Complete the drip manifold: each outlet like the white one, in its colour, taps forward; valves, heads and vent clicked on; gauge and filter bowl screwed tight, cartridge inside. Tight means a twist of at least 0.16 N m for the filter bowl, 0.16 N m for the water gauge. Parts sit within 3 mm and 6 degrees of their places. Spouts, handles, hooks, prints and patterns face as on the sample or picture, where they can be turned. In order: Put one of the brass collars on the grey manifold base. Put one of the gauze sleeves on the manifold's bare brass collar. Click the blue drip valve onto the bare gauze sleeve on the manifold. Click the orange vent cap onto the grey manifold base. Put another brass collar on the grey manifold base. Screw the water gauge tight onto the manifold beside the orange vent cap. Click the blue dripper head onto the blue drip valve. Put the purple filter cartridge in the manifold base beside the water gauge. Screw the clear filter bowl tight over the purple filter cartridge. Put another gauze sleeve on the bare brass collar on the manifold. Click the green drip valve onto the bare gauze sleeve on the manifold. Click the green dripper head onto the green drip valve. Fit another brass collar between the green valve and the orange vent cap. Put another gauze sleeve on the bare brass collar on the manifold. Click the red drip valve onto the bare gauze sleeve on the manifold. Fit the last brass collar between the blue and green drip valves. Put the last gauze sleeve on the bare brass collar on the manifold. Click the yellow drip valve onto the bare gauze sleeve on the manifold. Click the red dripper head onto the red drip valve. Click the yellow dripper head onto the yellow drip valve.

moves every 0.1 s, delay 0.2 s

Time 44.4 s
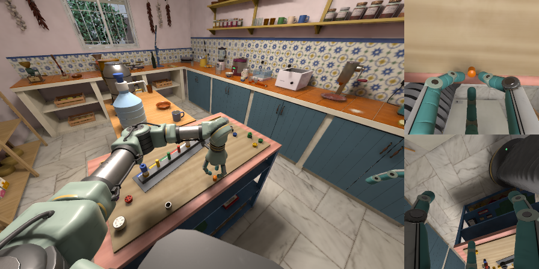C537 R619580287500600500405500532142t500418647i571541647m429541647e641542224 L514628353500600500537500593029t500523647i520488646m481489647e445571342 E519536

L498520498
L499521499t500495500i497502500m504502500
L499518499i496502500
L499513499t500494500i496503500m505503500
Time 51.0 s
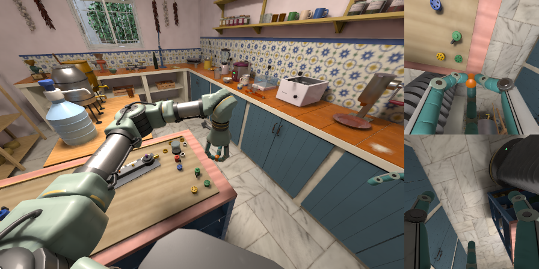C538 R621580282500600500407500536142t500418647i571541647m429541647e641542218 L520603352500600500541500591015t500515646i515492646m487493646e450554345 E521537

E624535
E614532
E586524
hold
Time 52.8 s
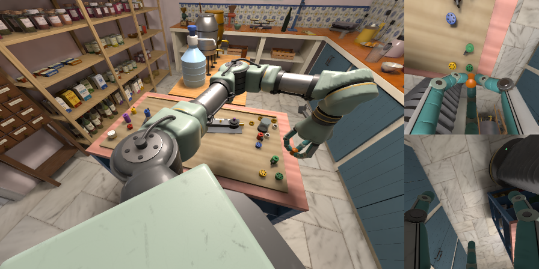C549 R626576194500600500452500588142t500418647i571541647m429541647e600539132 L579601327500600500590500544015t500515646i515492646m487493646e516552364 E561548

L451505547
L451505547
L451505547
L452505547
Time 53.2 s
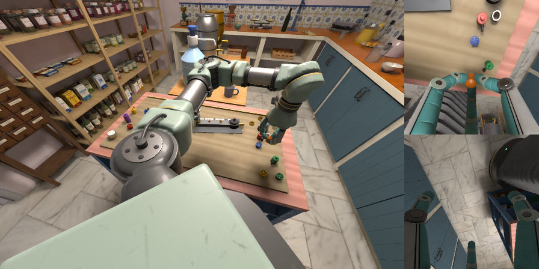C549 R626576193500600500452500588142t500418647i571541647m429541647e600539132 L562603344501600500590500544015t500515646i515492646m487493646e495552372 E561548

L452505547
L452505547
L451505547
L452505547
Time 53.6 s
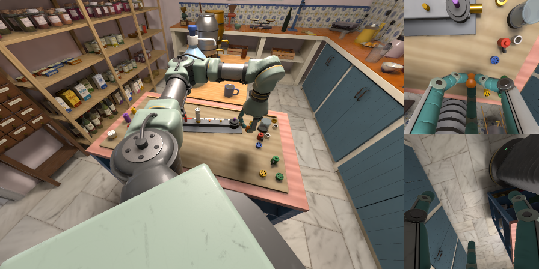C549 R626576193500600500452500588142t500418647i571541647m429541647e600539132 L546606360500600500590500544015t500515646i515492646m487493646e474552373 E561548

L452505547
L452505547
L452506547
L453506546
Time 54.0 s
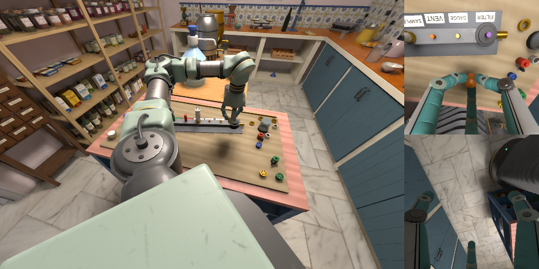C549 R626576194500600500452500588142t500418647i571541647m429541647e600539132 L529608377500600500590500544015t500515646i515492646m487493646e457553371 E561548

L459508539
L467510531
L480515514
L490517501
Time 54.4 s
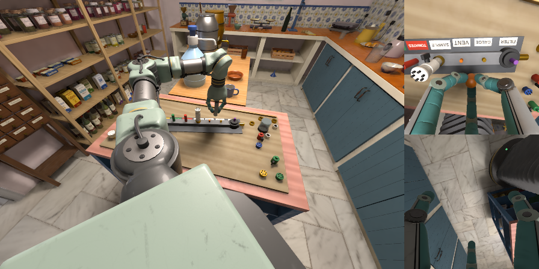C549 R626576194500600500452500588142t500418647i571541647m429541647e600539132 L514611393500600500590500544015t500515646i515492646m487493646e447553368 E561548

L497513494
hold
hold
hold
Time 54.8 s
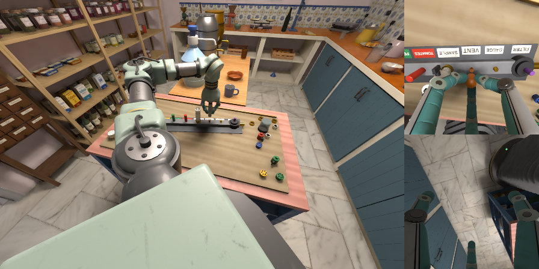C549 R626576194500600500452500588142t500418647i571541647m429541647e600539132 L510616395500600500590500544015t500515646i515492646m487493646e445554368 E561548

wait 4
Lt501493497i488506494
L501498498
hold
hold
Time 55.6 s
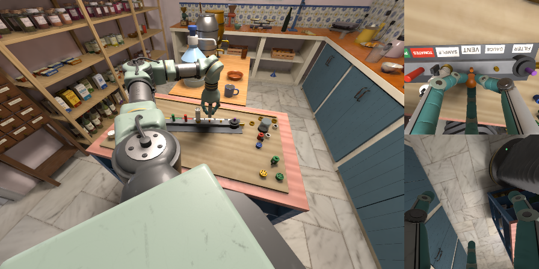C549 R626576194500600500452500588142t500418647i571541647m429541647e600539132 L510616395500600500590500544015t500515646i514492646m487493646e445554368 E561548

hold
L499505500
L499511500
L499515500
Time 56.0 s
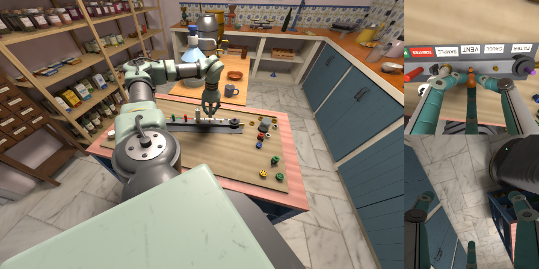C549 R626576194500600500452500588142t500418647i571541647m429541647e600539132 L510617394500600500590500544015t500515646i514492646m487493646e445554368 E561548

L499515499
L499513499
L499511499
L500510499
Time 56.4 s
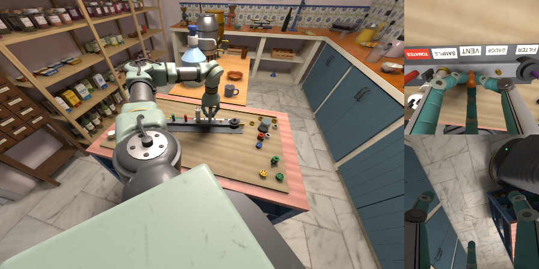C549 R626576194500600500452500588142t500418647i571541647m429541647e600539132 L510622395500600500590500544015t500515646i514492646m487493646e445555368 E561548

L500509499
L500508499
hold
hold
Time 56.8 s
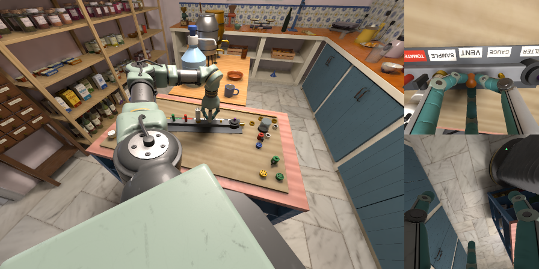C549 R626576194500600500452500588142t500418647i571541647m429541647e601539132 L510626395500600500590500544015t500515646i514492646m487493646e446555368 E561548

Lt501494497i490505495m508505495
Lt501493497m509506495
Lt501489494i484509491m514508491
L500499498t501477487i472516479m528516479
L500500498t501466476i461523461m539522461
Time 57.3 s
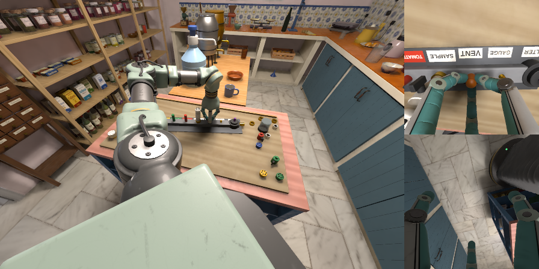C549 R626576194500600500452500588142t500418647i571541647m429541647e601539132 L510627395500600500590500544014t500515646i514492646m487493646e446555368 E561548

L500501498t501466474i459523458m540523459
L499502498t501466474
L499506498t501467475
L499511498t501467476
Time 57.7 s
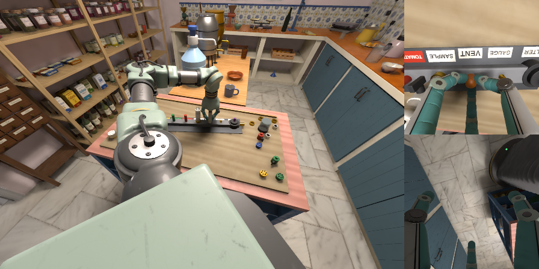C549 R626576194500600500452500588142t500418647i571541647m429541647e601539132 L510627395500600500590500544012t500513645i514492645m488493645e446555368 E561548

L499515498t501468476i460524460
L499518498
L499518498t500467475i460524461
L499515498
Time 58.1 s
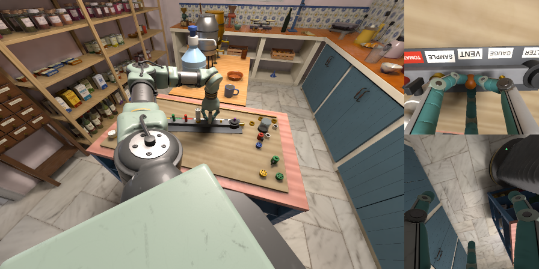C549 R626576194500600500452500588142t500418647i571541647m429541647e601539133 L511628396501600501590499544011t500512645i513491644m489493644e446556369 E561548

L499509498
L499502499
L499498499
L499495498
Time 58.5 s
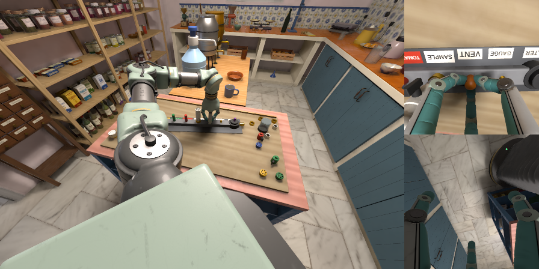C549 R627576194500600500452500588142t500418647i571541647m429541647e601539133 L511628396501600501590499544011t500512644i512489645m490493644e447556369 E561548

L499495498
hold
hold
hold
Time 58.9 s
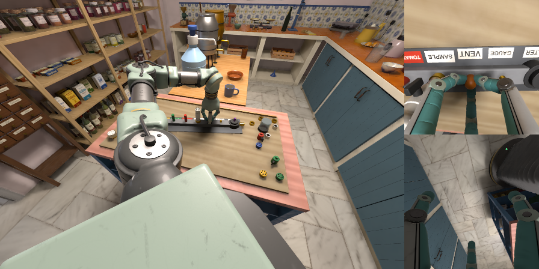C549 R626576194500600500452500588142t500418647i571541647m429541647e600539131 L510628394500600500590500544011t500513645i512490645m489493644e446556368 E561548

hold
Lt500474482i468521472m531519473
Lt500490495i487508493m512507493
L499495498t500501500i500499500m500500501
Lt500502500i501499500m499499500
Lt500502499i502498499m498498499
Lt500503499i502498499m497498499
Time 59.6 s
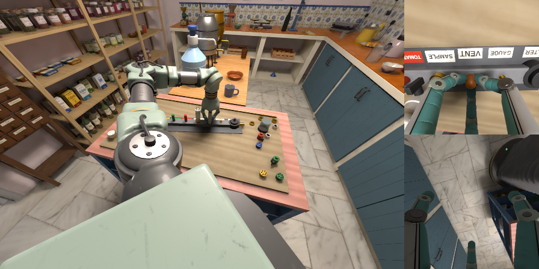C549 R626576193500600500452500588142t500418647i571541647m429541647e600539131 L510627395500600500590500544016t500515646i515489646m488492645e446555368 E561548

Lt500505500i504499499m494497500
Lt500506502i505500501m494497502
Li503501501
L500498500
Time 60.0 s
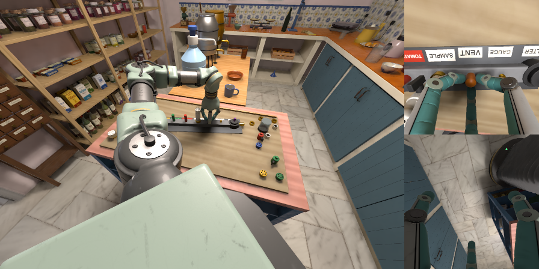C549 R626576194500600500452500588142t500418647i571541647m429541647e600539132 L510627395500600500590500544024t500520645i517487645m484490645e446555368 E561548

L500496500t500501500
L501489499m499500500
L504482499t500504500i504498500m496498500
L515474500t500505500m495498500
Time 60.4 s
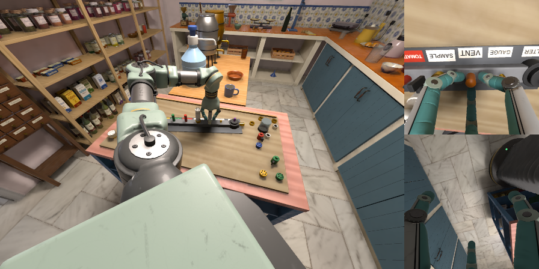C549 R626576194500600500452500588142t500418647i571541647m429541647e600539132 L510626395500600500590500544029t500523647i520488646m481488646e446555368 E561548

L529470502i504498500
L544474503
L554481503
L558490503e558499511
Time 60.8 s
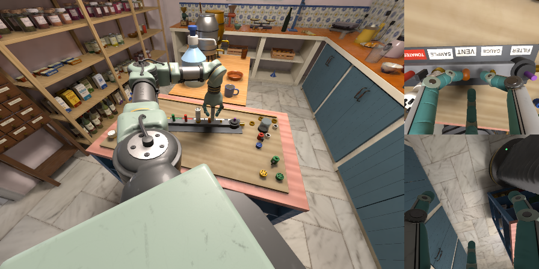C549 R626576194500600500452500588142t500418647i571541647m429541647e601539132 L517618395500600500590500544038t500528647i523486646m477487646e453555370 E561548

L559495503e561498508
L559497504
L559498504
L559499504
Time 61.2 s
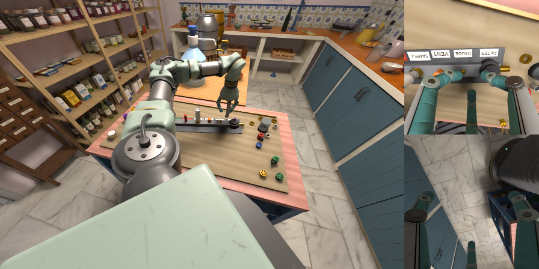C549 R626576194500600500452500588142t500418647i571541647m429541647e600539132 L537615397500600500590500544039t500528647i524486646m476486646e473555373 E561548

L559501503
L558507503
L554513503
L542521503
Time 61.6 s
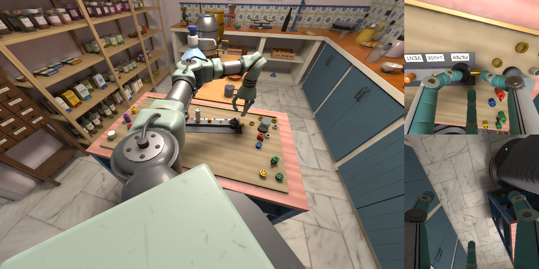C549 R626576193500600500452500588142t500418647i571541647m429541647e600539131 L558615398500600499590500544039t500528647i524486646m476486646e496555371 E561548

L527526501
L512526497
L503523493
L499514493
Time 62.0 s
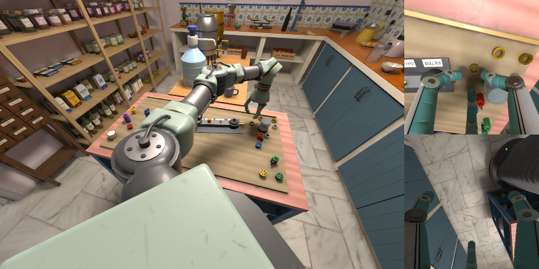C549 R626576193500600500452500588142t500418647i571541647m429541647e599539131 L573623399500600499590501544039t500528647i524486646m476486646e510560366 E561548

hold
hold
L499499499
hold
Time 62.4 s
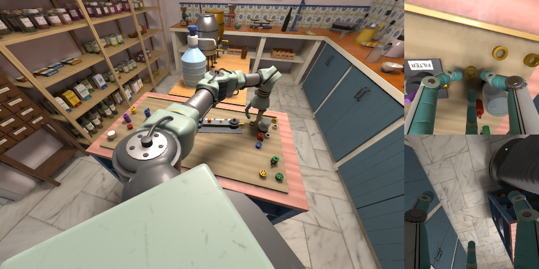C549 R626576193500600500452500588142t500418647i571541647m429541647e600539131 L573628397500600500590500544039t500528647i524486646m476486646e510562366 E561548

hold
hold
L498499499
L497499499
hold
